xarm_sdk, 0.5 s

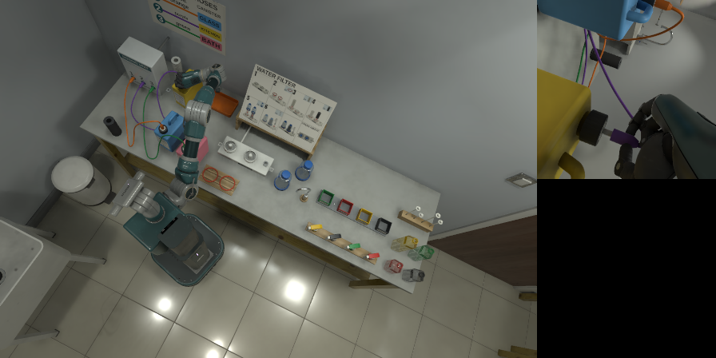R 496 -568 1022, 93 5 -37, -4 100 3, 2, tips 18 36 105, 18 60 107, 6 45 62, -10 43 56, -22 42 51. Base. Camera -374 27 2400, 12 -33 -94, -76 -63 12
arm.set_servo_cartesian([495.8, -568.2, 1022.5, 175.2, 68.0, 177.9])
arm.set_gripper_position(14)
arm.move_thumb(17.5, 35.9, 104.9)
arm.move_index(18.2, 59.6, 106.9)
arm.move_middle(6.3, 45.4, 62.3)
arm.move_ring(-10.2, 43.3, 55.7)
arm.move_little(-22.1, 42.1, 50.5)
base.move(0.0, 0.0, 0.0)

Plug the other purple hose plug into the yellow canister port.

arm.set_servo_cartesian([495.5, -568.0, 1018.4, 175.1, 68.0, 177.8])
arm.set_gripper_position(0)
arm.move_thumb(20.5, 56.2, 92.5)
arm.move_index(23.2, 38.6, 91.9)
arm.move_middle(6.3, 45.5, 62.2)
arm.move_ring(-10.3, 43.5, 55.6)
arm.move_little(-21.7, 42.1, 50.4)
base.move(-0.1, 0.0, 0.0)
